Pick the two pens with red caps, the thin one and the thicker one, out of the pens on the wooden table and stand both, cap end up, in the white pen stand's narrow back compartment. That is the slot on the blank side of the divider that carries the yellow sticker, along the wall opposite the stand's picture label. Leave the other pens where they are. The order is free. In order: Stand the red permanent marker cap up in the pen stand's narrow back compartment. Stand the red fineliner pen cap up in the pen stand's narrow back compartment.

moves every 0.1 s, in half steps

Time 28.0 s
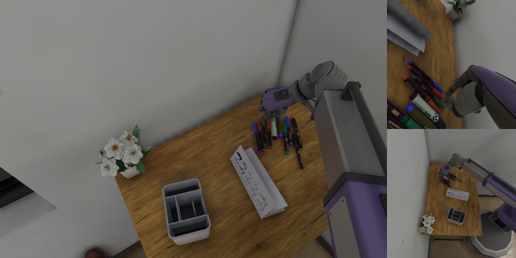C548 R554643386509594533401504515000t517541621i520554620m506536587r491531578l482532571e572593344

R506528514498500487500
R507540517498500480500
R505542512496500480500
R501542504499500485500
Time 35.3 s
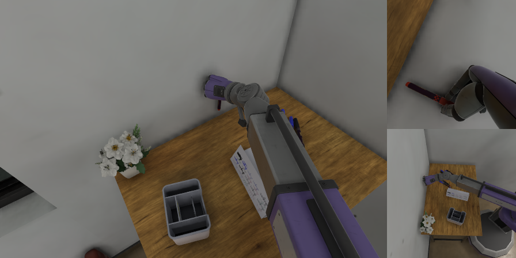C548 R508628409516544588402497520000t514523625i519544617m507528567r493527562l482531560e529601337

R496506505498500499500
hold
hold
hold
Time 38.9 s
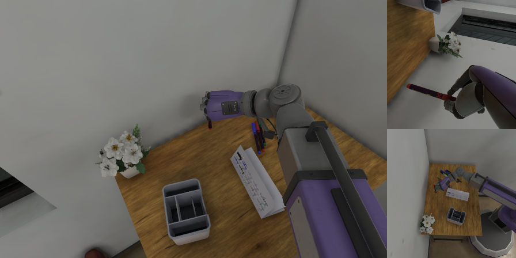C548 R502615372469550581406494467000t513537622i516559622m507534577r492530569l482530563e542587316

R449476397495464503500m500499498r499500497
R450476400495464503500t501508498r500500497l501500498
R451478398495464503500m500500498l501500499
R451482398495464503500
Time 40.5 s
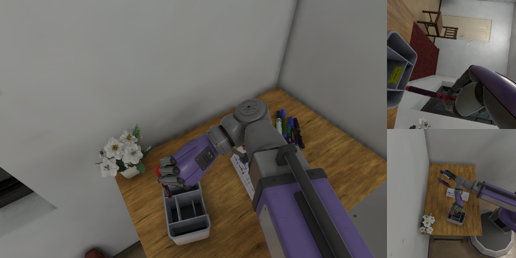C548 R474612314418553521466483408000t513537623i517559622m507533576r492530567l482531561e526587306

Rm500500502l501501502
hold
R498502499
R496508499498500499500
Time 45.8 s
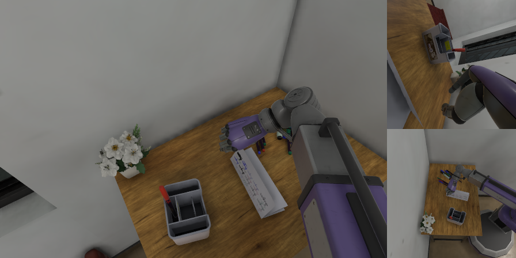C548 R516636352464584541415488449010t515527622i515568623m507536587r492531578l482532570e553594324

R567516593496530486500
R567518591496530486500
R568518589496532486500
R569522587496536486500
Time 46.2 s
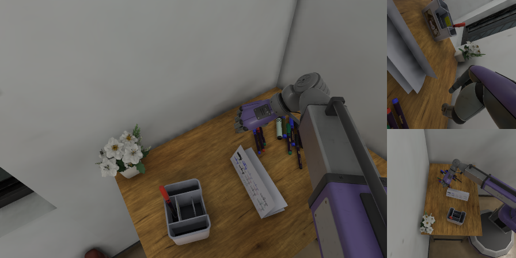C548 R530640371480588543405494468010t515527622i515568623m507536587r492531578l482532570e562594337

R565526584496538486500
R557530571497540489500
R546532553497540489500
R529528528499532489500
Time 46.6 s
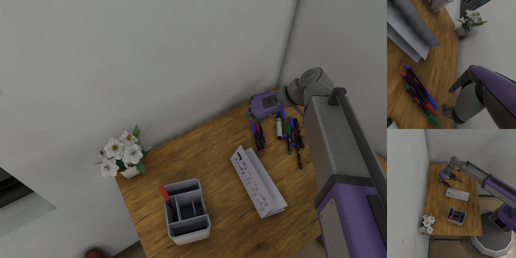C548 R543646386499591542400501495010t515527622i515568623m507536587r492531578l482532570e567597344

R513520511501524492500
R504510501
hold
R498500499
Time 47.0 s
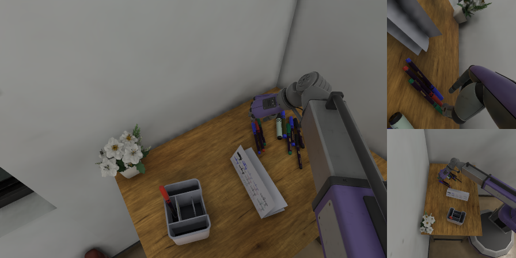C548 R545649387506591542400505506010t515527622i515568623m507536587r492531578l482532570e566598343

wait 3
Rt501504500i501499500
Rt500505500
hold
Rt500505499i501499500
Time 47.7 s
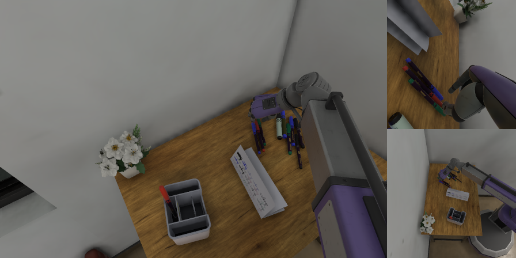C548 R545649387506590542400505506005t515531622i516567623m507536587r492531578l482532570e565599343

Rt501505499i501499500
Rt501505499i501499500
Rt501504500i501499500
Rt501504500i501499500
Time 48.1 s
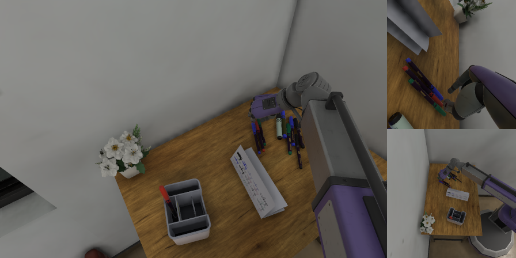C548 R545649387506590542400505506000t516537621i517566623m507536587r492531578l482532570e565599343

Rt501504500i501499500
Rt501505499i501499500
Rt501505499i501499500
Ri501498500
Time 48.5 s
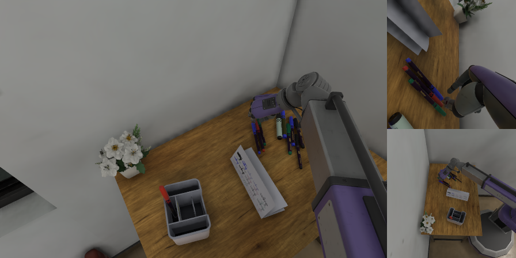C548 R545649387506590542400505506000t517541621i519565623m506537587r492531578l482532570e565599343

hold
R499502491501500498500i501497500
R499512477500496494500i501496500
R500520468499492489500
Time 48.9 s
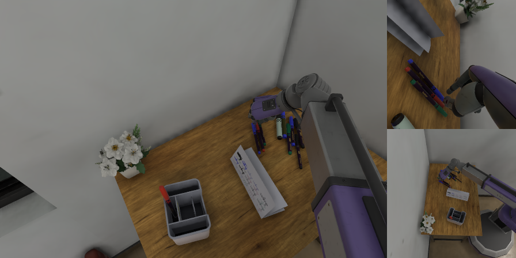C548 R545650385508590542400506505000t517542621i520561622m506537587r492531578l482532570e565599342

R498524472500490487500i501496499
R497526482499492489500i501496499
R499526491i501496499
R499522496499498496500
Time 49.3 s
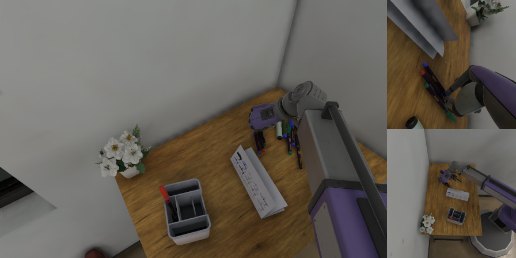C548 R545655382512590542401513499000t517542621i521557621m506537587r492531578l482532570e563602339

R499516497i500498500
R499508497i500498499
Ri500496499
Rt500504499
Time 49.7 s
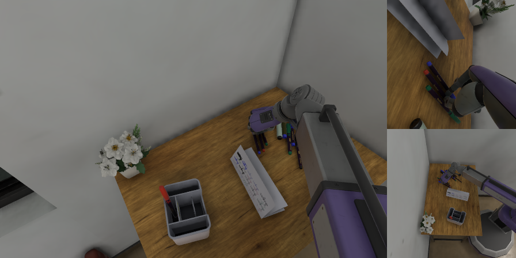C548 R546658381512590543401514499000t517542621i521555621m506537587r492531578l482532570e563604339

Rt500505498i500498499
Rt499505498i499498499
Rt499504499i499499500
R499500497501500504500t500501500i500499500
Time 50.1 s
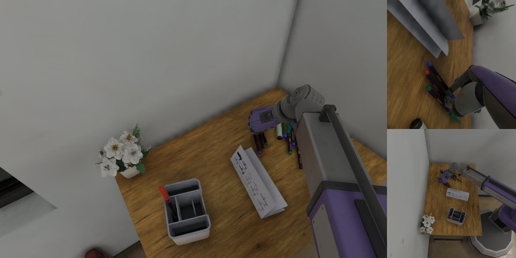C548 R546658381512590542401514499000t517542621i521555621m506537587r492531578l482532570e563604339

R499502497500500506500t501499500i501500500
R499504497500500506500
R499504497500500506500t500499500i500501500
R499506497500500506500t501499500i500502500
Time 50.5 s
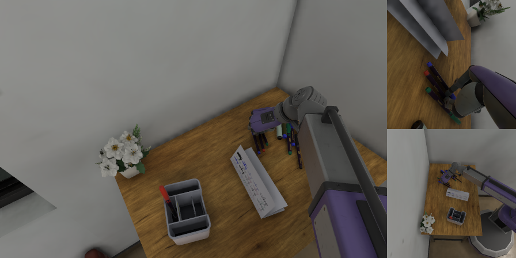C548 R545658381509590543401510499000t516540621i521555621m506537587r492531578l482532570e564605339

R499506497499500508500t501497500i500504501
R501506498500500506500t501492500i498508501
R500504500500500506500t501490500i497507501
R498502508t501491501
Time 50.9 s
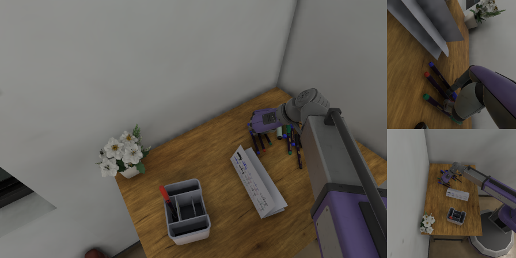C548 R545659381504590543400505499000t516533621i520560622m506537587r492531578l482532570e566607339

R497502516t499498501i496505501
R496500524i497505500
R498500527i497504500
R496500524i497502500
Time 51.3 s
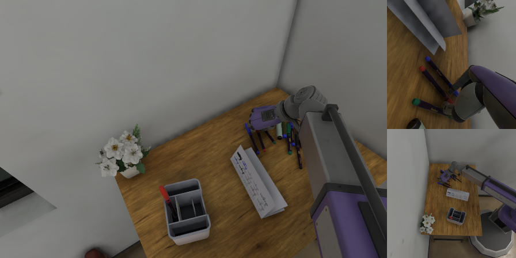C548 R545659385504590542400505499005t515531622i516565623m506537587r492531578l482532570e566607343

R497502516t500501500i499500500
R499500508t500503499i499501500
R499500504t501511497i501492499m500499498r500499498l501500498
Rt502517494i503484496m500498496r500499496l502499496
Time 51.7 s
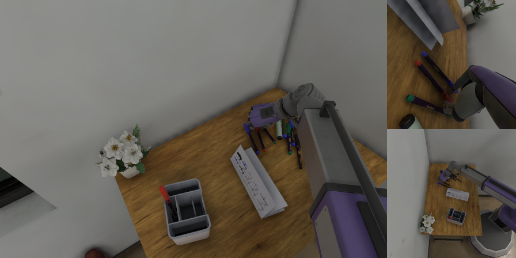C548 R545659387504590543400505499001t515534621i515565623m507536586r492531578l482532570e566607345

Rt500497501i500499500m500500501r499500500l500500501
R501500498t500493502m500501502r500501502
Rt500490503l500501502
Rt500495501i500503500l501501501
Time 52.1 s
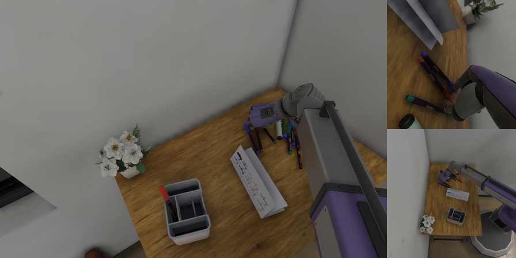C548 R545659387504590543400505499002t515533622i516563622m507536587r492532578l482532570e566607345

Rt500503500i500498499
Rt500506500i500499500
Ri499502501
Rt501505500
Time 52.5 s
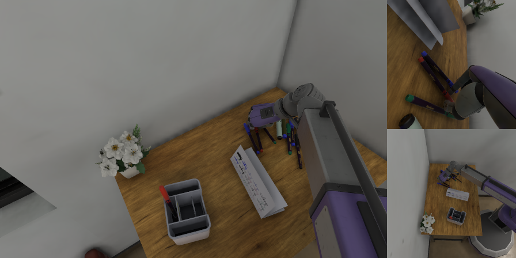C548 R545659387504590543400505499000t514536622i516562622m507537587r492532578l482533570e566607345

Rt501505500i500499500
Rt501505500i501496500
Rt501506499
Rt501506499i501495499
Rt502506497m500499499r500499498
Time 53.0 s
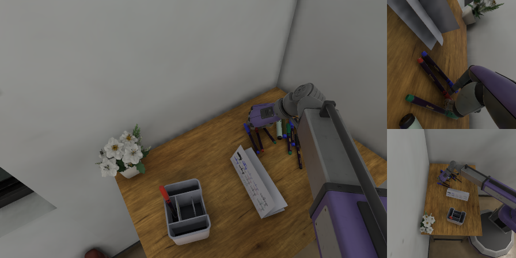C548 R545659387504590543400505499000t514538623i516561622m506537587r492532578l482533570e566607345

Rm500498496r500499496l501499497
Rt502506497l501499496
Rm500498496r500499496
Rm500498496r500499496l501500497
hold
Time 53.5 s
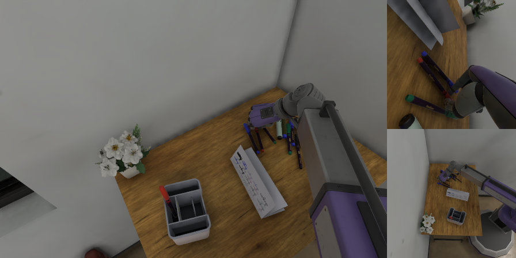C548 R545659387504590543400505499000t514539622i516560622m506535583r492530574l483531566e566607345

Rm500498496r500499496l501500498
hold
R498502499
R498504499
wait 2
R500500500
R500496500
R498488499
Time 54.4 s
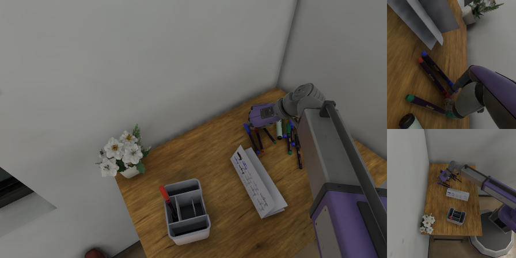C548 R545659387504590543400505499000t514539622i516560622m506534581r492530571l483531563e566607345

R499478497
R499466497
R499458497
R497450497
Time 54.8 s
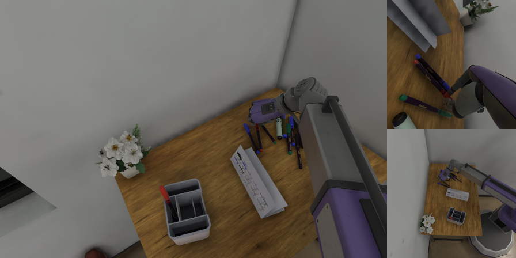C548 R545653387504590543400505499000t515539622i516561622m506534580r492530571l483531563e566602345

R494444494t500505499i500496499m500500498
R489446488
R488454486
R491472489
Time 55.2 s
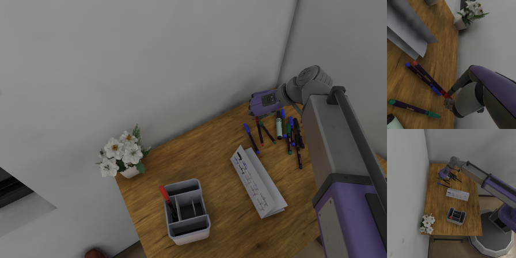C548 R543643385504590543400505499000t515539622i516560622m506534579r492530571l483531563e564594343

hold
R498498499
hold
hold
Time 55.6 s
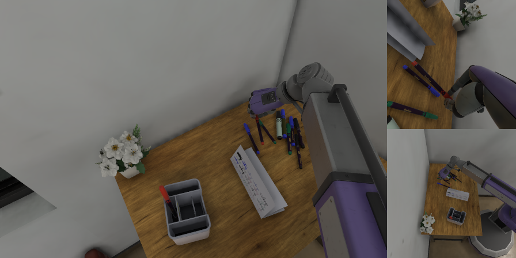C548 R543641385504590543400505499000t514539622i516560622m506534579r492530571l483531563e564592343

hold
hold
hold
hold
hold
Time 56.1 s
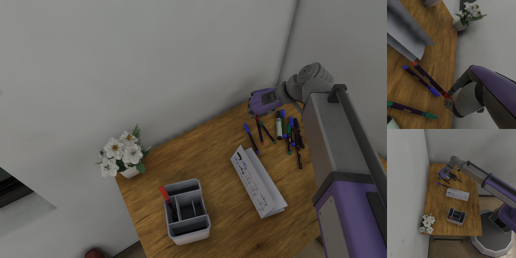C548 R543641385504590543400505499000t514539622i516560622m506534579r492530571l483531563e564592343

hold
R499498497509502499500
R497498497520504496500
R492492499533506494500
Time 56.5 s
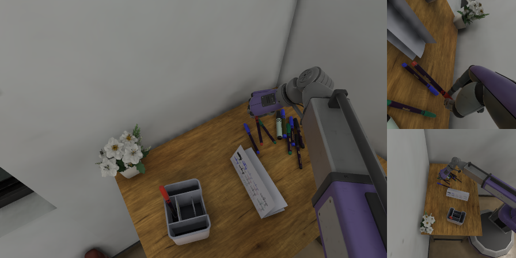C548 R542641385506586550400506501000t514539622i516560622m506534579r492530571l483531563e563593339

R486486506540506492500
R477476512545506489500
R472468516548506488500
R467460519550508487500
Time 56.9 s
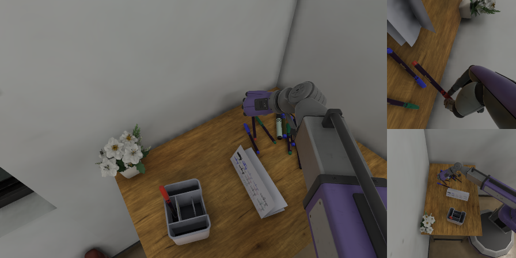C548 R539637389513569571401511507000t514539622i516560622m506534579r492530571l483531563e557595328

R462454519551510485500
R459448516551512485500
R458444512549512484500
R456440507548516482500
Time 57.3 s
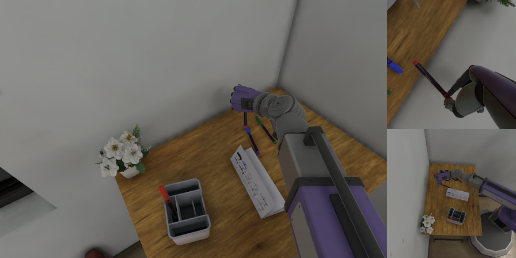C548 R531624393527535590404517522000t514539622i516560622m506534579r492530571l483531563e545596319

R453438502548518482500
R450436492546522481500
R451438482543526482500
R447436468541528484500
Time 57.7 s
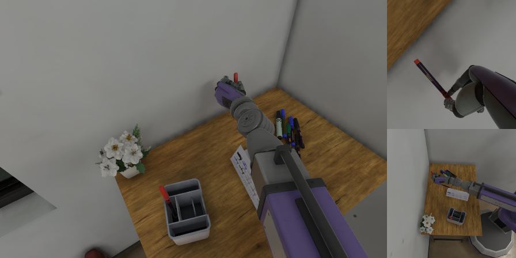C548 R522611391544503590412519543000t514539622i516560622m506534579r492530571l483531563e529598311

R445440457537532484500
R439446441535536484500
R435456427530540484500
R435466414525538489500
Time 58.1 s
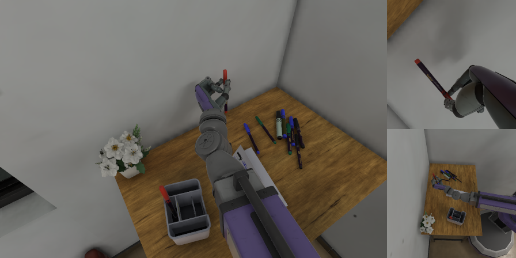C548 R511600378564479574427515567000t514539622i516560622m506534579r492530571l483531563e510600300

R436478406520536492500
R439488403514534494500
R441496403512530495500
R441500401511528497500
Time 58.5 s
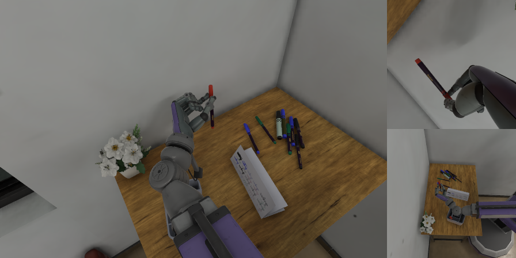C548 R500598358577470556444510582000t514539622i516560622m506534579r492530571l483531563e491602287

R443504402509526499500
R446510401508522502500
R446512399508520502500
R448514399508518502500
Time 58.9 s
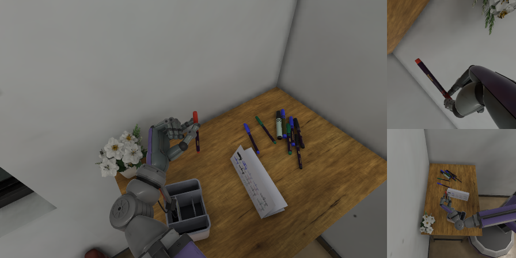C548 R489599337585467542457505590000t514539622i516560622m506534579r492530571l483531563e476605274

R448516399509516505500
R449518397511512506500
R450518400513510506500
R454520401512508508500
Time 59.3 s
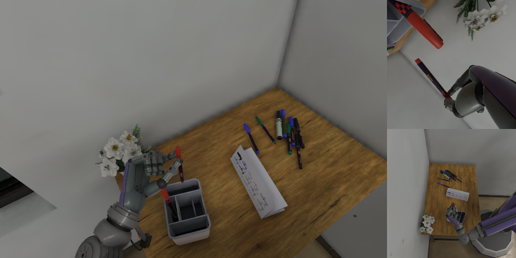C548 R480603316589468533464497593000t514539622i516560622m506534579r492530571l483531563e465610260

R455524404514506509500
R461526412516502509500
R470528429516500509500
R482528450512500508500
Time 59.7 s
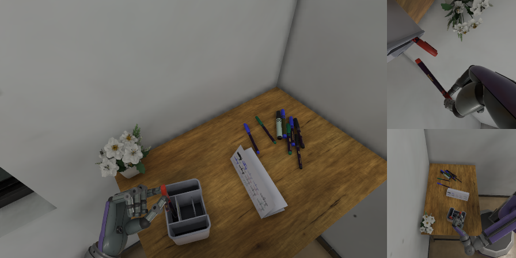C548 R473608300591470530465487593000t514539622i516560622m506534579r492530571l483531563e458616247

R490526472507500504500
R495516488
R499506497502500501500
hold
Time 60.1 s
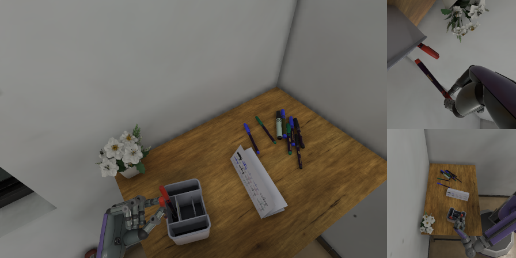C548 R472612296591470529465483592000t514539622i516560622m506534579r492530571l483531563e457619245

hold
hold
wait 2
R501500503
hold
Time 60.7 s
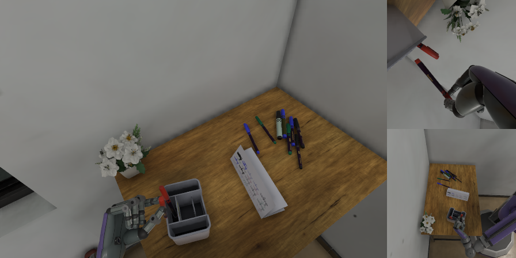C548 R472612296591470529466483592000t514539622i516560622m506534579r492530571l483531563e457619245

hold
R502500501
hold
hold
hold
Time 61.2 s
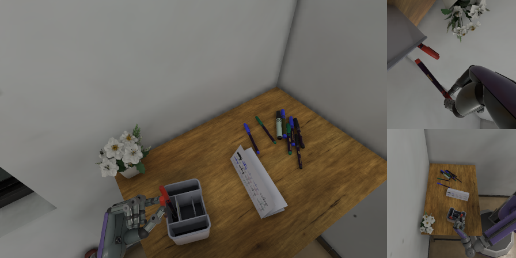C548 R472612296591470529466483592000t514539622i516560622m506534579r492530571l483531563e457620245

R504506501499508496500
R506512502499514489500
R503518503499516489500
R499520504501514492500
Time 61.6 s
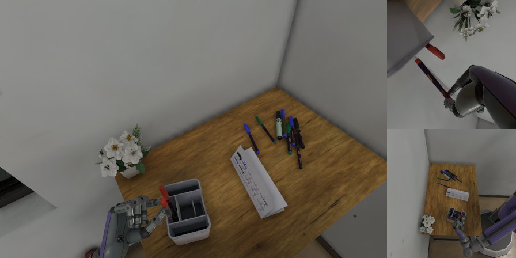C548 R473614297591465521473485595000t514539622i516560622m506534579r492530571l483531563e455623248

R498526506499508496500
R498534506
R500544506
R502554507
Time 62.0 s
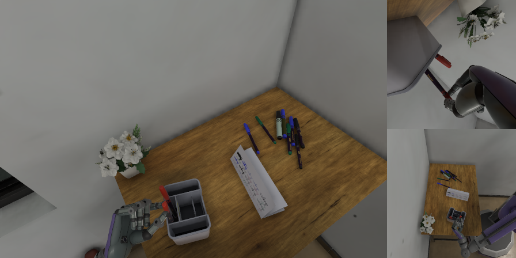C548 R472622298591464519475486596000t514539622i516560622m506534579r492530571l483531563e453630250

R501554509
R500552506
R500542506
R501534504
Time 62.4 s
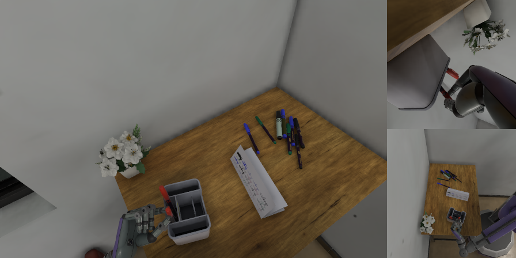C548 R472632299591463519475486596000t514539622i516560622m506534579r492530571l483531563e452639251

R501524504
R499518502
R499510502
hold
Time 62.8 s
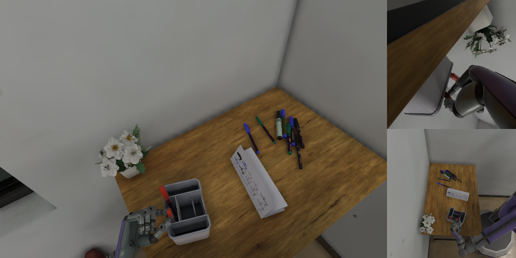C548 R472635299591464519475486596000t514539622i516560622m506534579r492530571l483531563e452642252

hold
hold
Rt500502499i501498499
Rt499500500i500501500r500500501
Rt500499500r500500501
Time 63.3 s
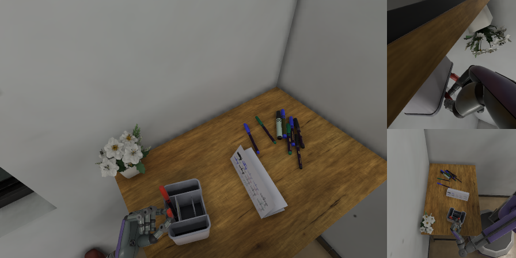C548 R472635299591464519475486596000t514538622i516561622m506534579r492530572l483531563e452642252

Rr500500499
Rt500499500i500501500r500500499
Rt500498500
Rt500495500i499505501m500500501l500500501
Rt500491500i499509501m500501503r499501503l499500502
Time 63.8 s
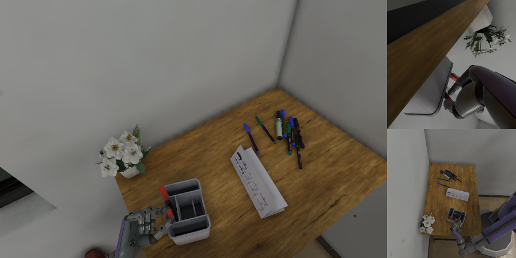C548 R472635299591464519475486596000t514536622i516563622m506534579r492530572l483531564e452642252

Rt501490500i499508501
Rm500501503l500500502
Rm500501503r500501503l500501502
Rm500501503l500501502
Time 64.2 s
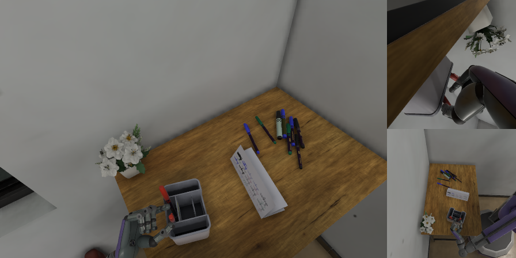C548 R472635299591464519475486596012t515526622i515571623m506535583r491531575l482531566e452642252

R494496498i500499500m500501503r500501502l500501502
R479490493i500498500r500500502l500501504
R459486489m500501502
R442484485
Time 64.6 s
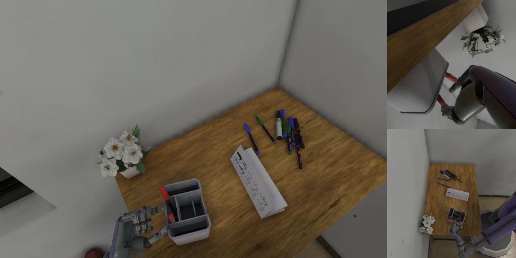C548 R469634299591464519474486596012t515526622i515570623m506536585r492531578l482532569e448641251

R434486483m500500501l500500501
R432490482
R442494485
R457498490
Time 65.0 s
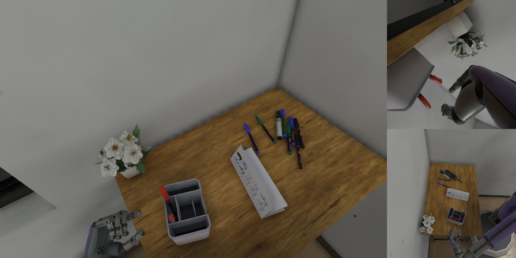C548 R456632295591464519475486596012t515526622i515569623m506536586r492531579l482532570e436640249

R475498494
R489498496
hold
hold
